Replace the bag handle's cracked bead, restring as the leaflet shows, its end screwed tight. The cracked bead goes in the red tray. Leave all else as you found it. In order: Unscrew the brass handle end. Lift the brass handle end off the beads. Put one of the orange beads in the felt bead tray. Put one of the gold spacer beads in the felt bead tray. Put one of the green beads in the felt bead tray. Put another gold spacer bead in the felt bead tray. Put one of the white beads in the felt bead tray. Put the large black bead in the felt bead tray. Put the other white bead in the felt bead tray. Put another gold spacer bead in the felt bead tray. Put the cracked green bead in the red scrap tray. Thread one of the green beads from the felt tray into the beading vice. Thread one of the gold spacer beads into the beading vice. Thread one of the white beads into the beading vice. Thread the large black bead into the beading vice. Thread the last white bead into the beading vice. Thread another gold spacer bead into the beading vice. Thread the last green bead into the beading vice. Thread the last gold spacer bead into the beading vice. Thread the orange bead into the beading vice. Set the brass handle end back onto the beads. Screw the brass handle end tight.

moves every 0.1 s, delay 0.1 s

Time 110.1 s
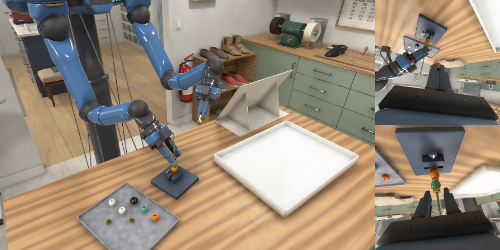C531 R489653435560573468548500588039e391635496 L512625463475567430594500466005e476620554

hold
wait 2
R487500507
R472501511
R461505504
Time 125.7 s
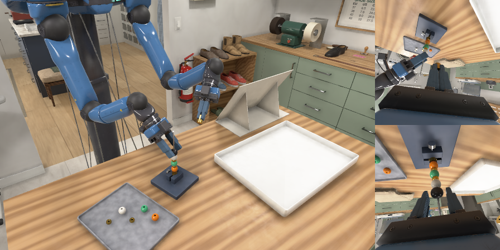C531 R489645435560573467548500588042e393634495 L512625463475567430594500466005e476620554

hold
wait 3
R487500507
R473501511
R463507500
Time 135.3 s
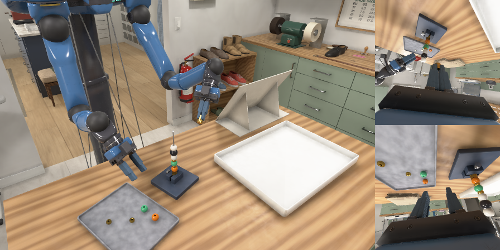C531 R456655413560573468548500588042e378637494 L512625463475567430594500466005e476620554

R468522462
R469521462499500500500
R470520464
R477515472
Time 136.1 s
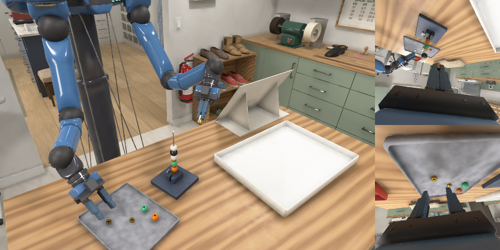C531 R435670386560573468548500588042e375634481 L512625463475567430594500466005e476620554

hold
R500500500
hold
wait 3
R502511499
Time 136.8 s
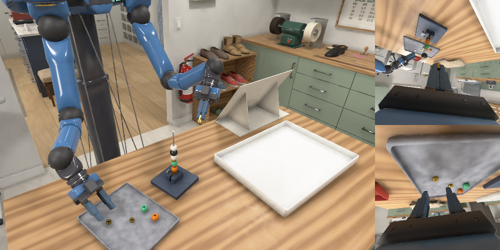C531 R435671386560573467548500588042e375634481 L512625463475567430594500466005e476620554

R505521497
R504520498
R502513499500500500469
R501507500
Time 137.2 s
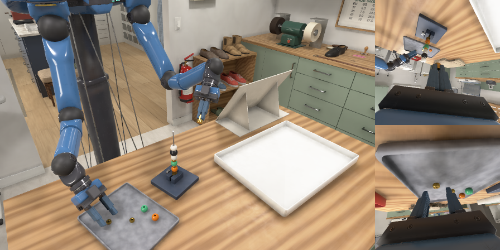C531 R436677385560573467548500588042e376633480 L512625463475567430594500466005e476620554

R500502500
hold
hold
R500500500
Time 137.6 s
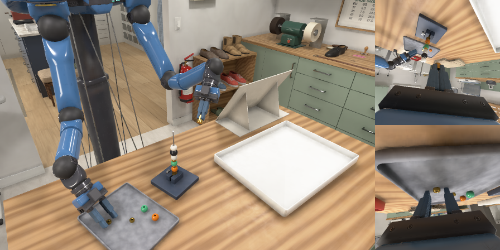C531 R436679385560573467548500588027e376633480 L512625463475567430594500466005e476620554

hold
hold
R500500500500500500493
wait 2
R501487502
R504472505
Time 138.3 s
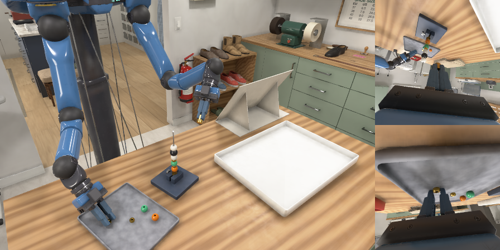C531 R436679385560573467548500588016e376633480 L512625463475567430594500466005e476620554

R512464512
R520462519
R525462523
R527464524
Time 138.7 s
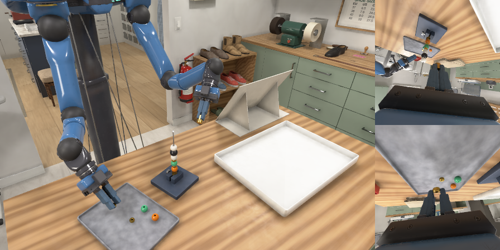C531 R443663391560573467548500588016e377634483 L512625463475567430594500466005e476620554

R528465525
R527465525
R527464525
R527464525
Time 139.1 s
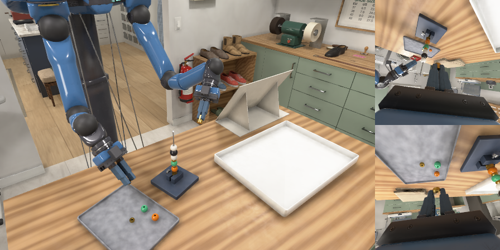C531 R455647402560573467548500588016e381634485 L512625463475567430594500466005e476620554

R528464525
R527465525
R527465525
R527464525
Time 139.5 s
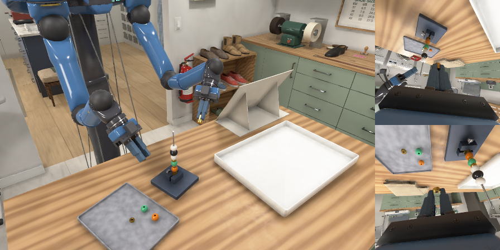C531 R467631414560573467548500588016e388633485 L512625463475567430594500466005e476620554

R528465526
R528467526
R530475528
R532483530
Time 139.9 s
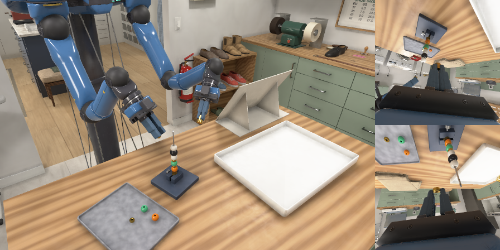C531 R479617425560573467548500588016e398629483 L512625463475567430594500466005e476620554

R527492525
R518499517
R508504508
R502507502
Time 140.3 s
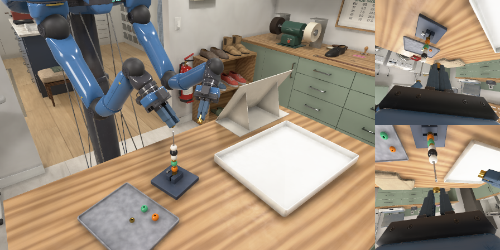C531 R489614435560573467548500588016e405626486 L512625463475567430594500466005e476620554

R499507500
R499505500
R500503500
R500502500
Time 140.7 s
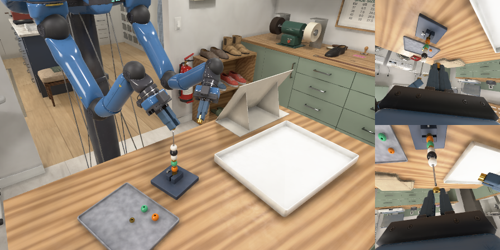C531 R489617435560573467548500588016e404627487 L512625463475567430594500466005e476620554

hold
hold
hold
R499504500
R499509500
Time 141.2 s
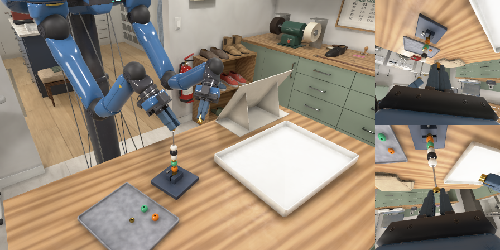C531 R489617435560573467548500588016e404627487 L512625463475567430594500466005e476620554

R500514500
R500518500
R500526501
R499531500
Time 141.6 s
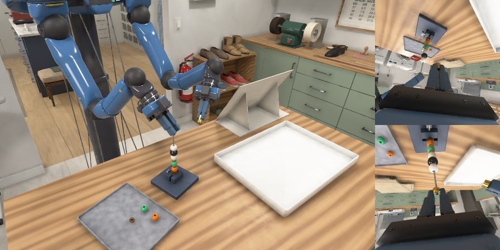C531 R489624435560573467548500588016e401629489 L512625463475567430594500466005e476620554

R499525500
R500513500500500500526
R500506501
R500502501
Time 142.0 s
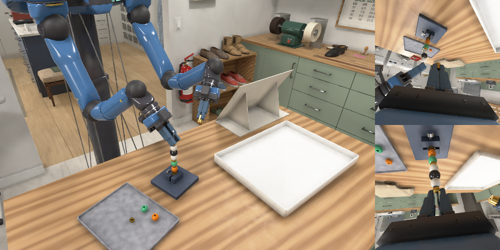C531 R489634435560573467548500588016e397632492 L512625463475567430594500466005e476620554

hold
hold
hold
hold
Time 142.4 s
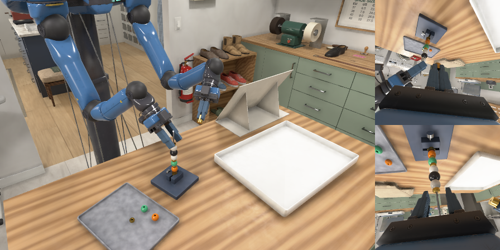C531 R489635435560573467548500588042e397632492 L512625463475567430594500466005e476620554

hold
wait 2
R488500506
R476502509
R469512500
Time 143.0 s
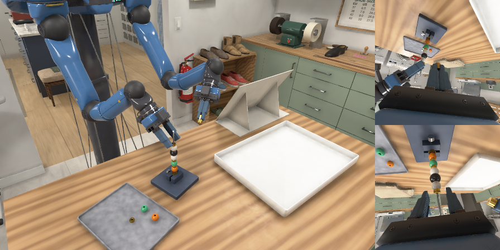C531 R486635437560573467548500588042e395633493 L512625463475567430594500466005e476620554

R469521487
R475527475
R482530467
R486531464
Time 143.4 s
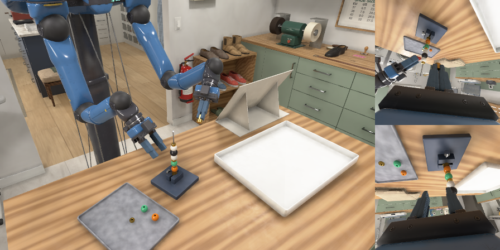C531 R474644429560573468548500588042e385636496 L512625463475567430594500466005e476620554

R486531464
R485530464
R485529465
R486528466
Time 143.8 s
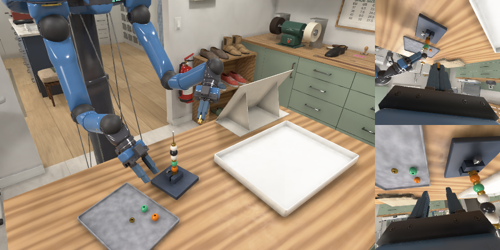C531 R468658413560573468548500588042e383636492 L512625463475567430594500466005e476620554

R486527468
R490520475
R494513485
R497505492
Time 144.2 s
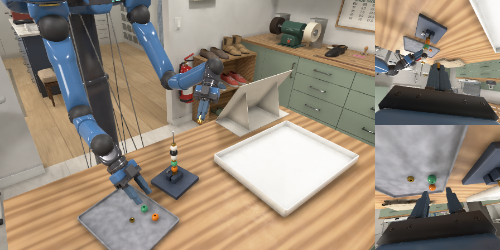C531 R463669400560573468548500588042e383634486 L512625463475567430594500466005e476620554

R498502497
R499501499
hold
hold
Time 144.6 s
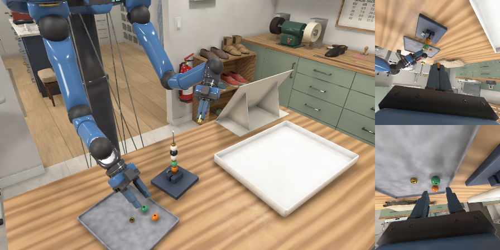C531 R463670399560573468548500588042e384634485 L512625463475567430594500466005e476620554

R503511499
R505521498
R504520498
R502513499500500500476
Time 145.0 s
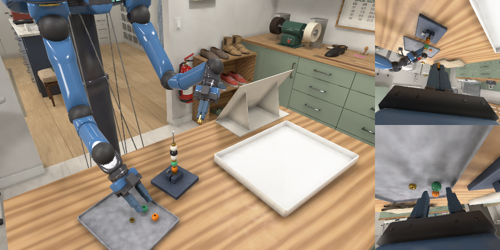C531 R464676398560573468548500588042e384633484 L512625463475567430594500466005e476620554

R500506500
R500502500
hold
hold
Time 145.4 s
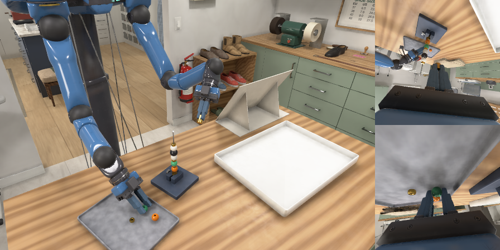C531 R464679398560573468548500588023e385633483 L512625463475567430594500466005e476620554

hold
R500500500500500500493
hold
R500500500500500500504
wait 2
R500485502
R502469504
R507459510
R512454517
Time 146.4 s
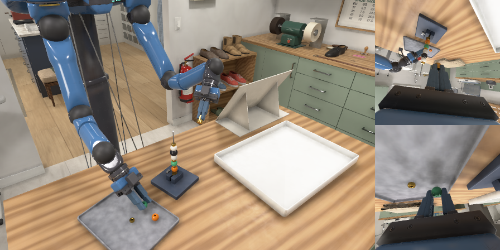C531 R465672399560573467548500588023e385633484 L512625463475567430594500466005e476620554

R514452521
R515452522
R515453521
R516453521
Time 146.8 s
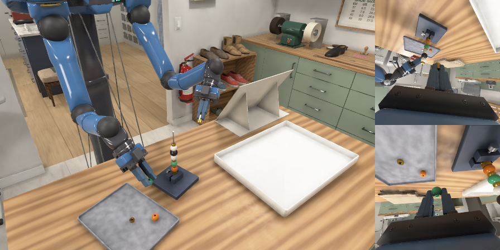C531 R470652407560573467548500588023e387633486 L512625463475567430594500466005e476620554

R516453522
R516452523
R516452523
R516454523
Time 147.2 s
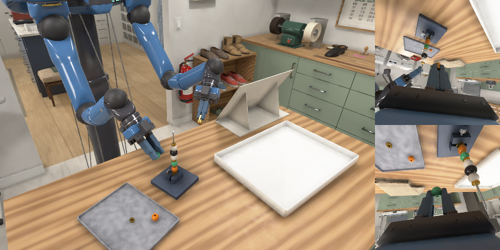C531 R477631417560573467548500588023e394630484 L512625463475567430594500466005e476620554

R520463528
R523474533
R520486529
R515496522
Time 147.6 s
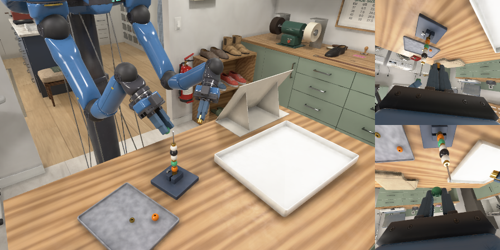C531 R485615429560573467548500588023e404626484 L512625463475567430594500466005e476620554

R507504512
R502507503
R500507499
R499506499
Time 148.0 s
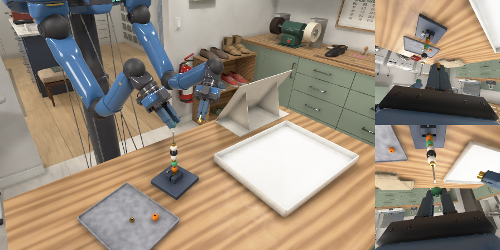C531 R490615436560573467548500588023e405626487 L512625463475567430594500466005e476620554

R499504500
hold
hold
hold
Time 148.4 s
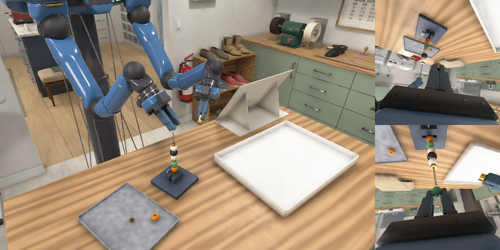C531 R489617435560573468548500588023e404627487 L512625463475567430594500466005e476620554

R500500500
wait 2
R500503500
R500508500
R499512500
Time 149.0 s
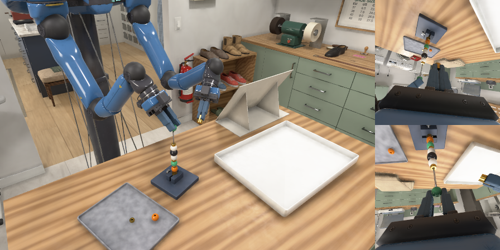C531 R490618435560573468548500588023e404627487 L512625463475567430594500466005e476620554

R499516500
R500522500
R500527501
R500522501
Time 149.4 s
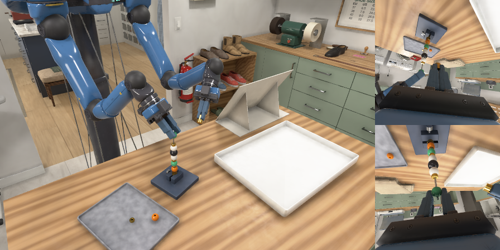C531 R489627435560573468548500588023e401630490 L512625463475567430594500466005e476620554

R499513500499500500519
R499505500
R500502500
hold
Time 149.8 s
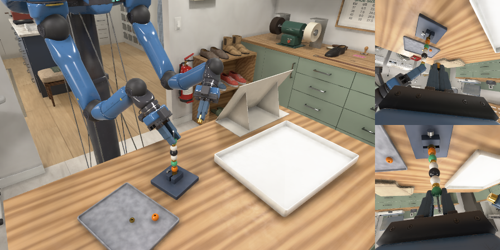C531 R489632435560573467548501588023e398631492 L512625463475567430594500466005e476620554

hold
hold
hold
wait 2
R487500507
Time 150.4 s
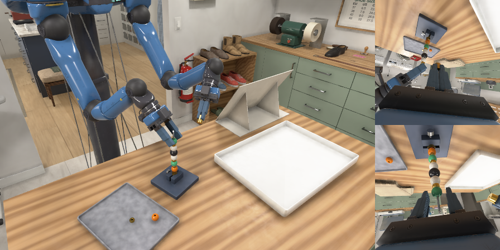C531 R489632435560573467548501588042e398631492 L512625463475567430594500466005e476620554

R475502510
R468510500
R467518486
R472524473
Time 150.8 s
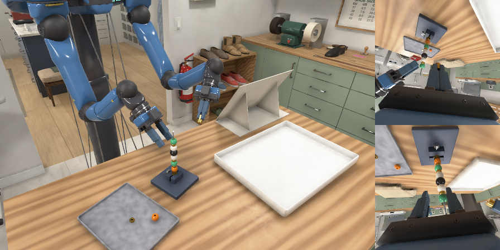C531 R479635436560573467548501588042e391635495 L512625463475567430594500466005e476620554

R479527465
R482528462
R482528462
R481527463
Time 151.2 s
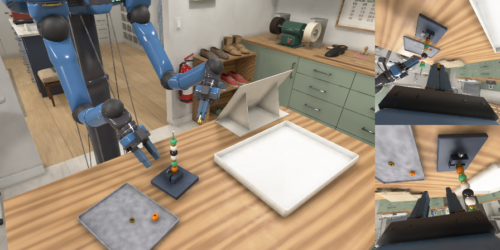C531 R469648420560573467548500588042e384636494 L512625463475567430594500466005e476620554

R481526463
R481526463
R481527463500500500500
R482527463
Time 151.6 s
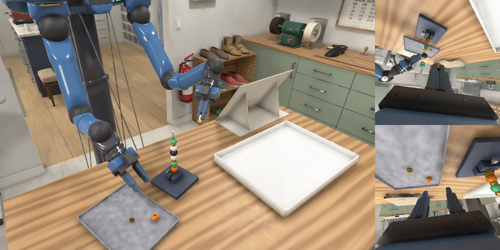C531 R461660403560573468547500588042e383635488 L512625463475567430594500466005e476620554

R483525465
R487518474
R492510484
R495505493
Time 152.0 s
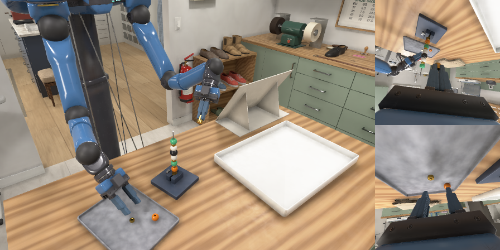C531 R455670390560573468547500588042e383632480 L512625463475567430594500466005e476620554

R498502497
R499501499
hold
R500500500
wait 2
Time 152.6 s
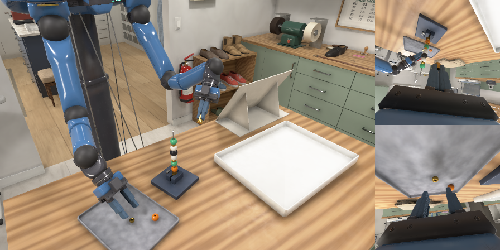C531 R454671388560573467547500588042e383632479 L512625463475567430594500466005e476620554

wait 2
R503511499
R505521497
R504520497
R502513499500500500469
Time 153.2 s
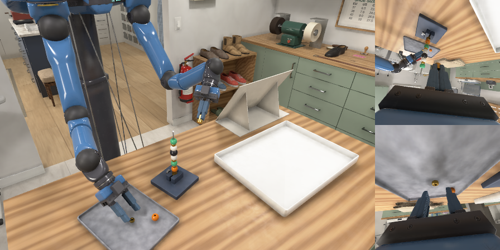C531 R455675388560573468547500588042e383631478 L512625463475567430594500466005e476620554

R500506500
R500502500
hold
hold
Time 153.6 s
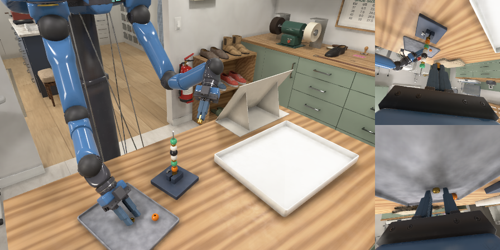C531 R456680387560573468547500588022e384631477 L512625463475567430594500466005e476620554

hold
hold
R499500500500500500493
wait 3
R501486502
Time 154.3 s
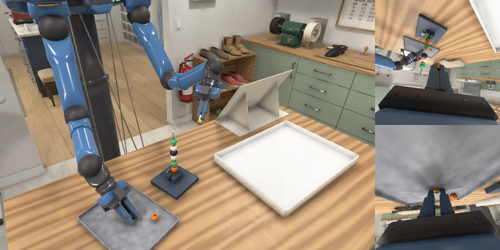C531 R456680387560573468547500588016e384631477 L512625463475567430594500466005e476620554

R503471505
R509461512
R514458520
R517458525
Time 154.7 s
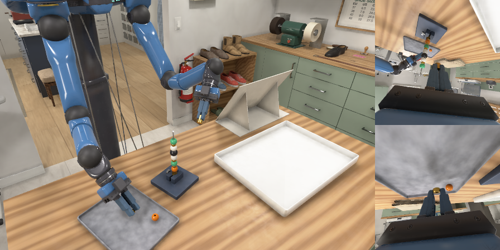C531 R458669390560573467548500588016e384631479 L512625463475567430594500466005e476620554

R519459526
R520459526
R519459526
R519459527
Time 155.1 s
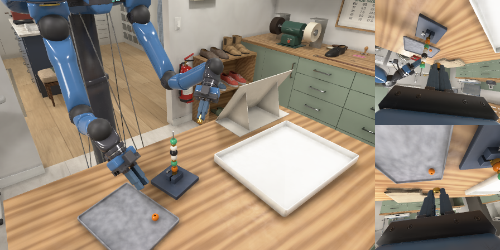C531 R465650401560573467548500588016e387632482 L512625463475567430594500466005e476620554

R519459527
R519459526
R520459526
R520459527
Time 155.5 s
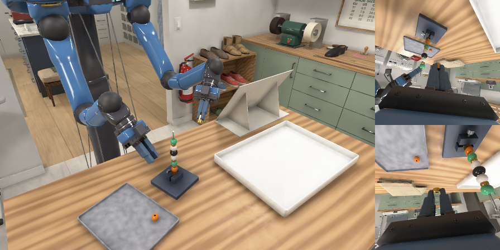C531 R473632413560573467548500588016e392631483 L512625463475567430594500466005e476620554

R520462528
R523469531
R524479534
R520490529
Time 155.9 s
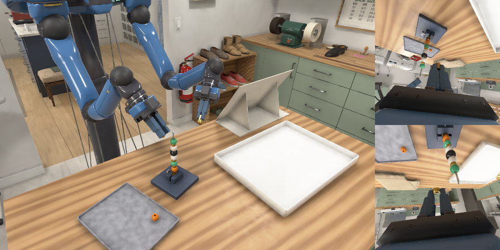C531 R483616426560573467548500588016e402627483 L512625463475567430594500466005e476620554

R515497520
R508504511
R502508503
R499507500500500499500
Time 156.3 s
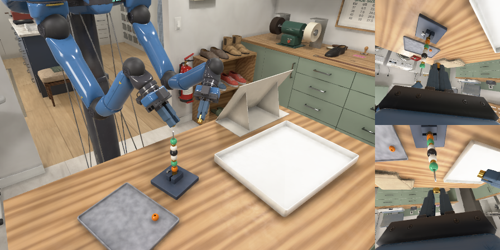C531 R489614435560573467548500588016e406626486 L512625463475567430594500466005e476620554

R499505499
R500503500
R500502501
hold
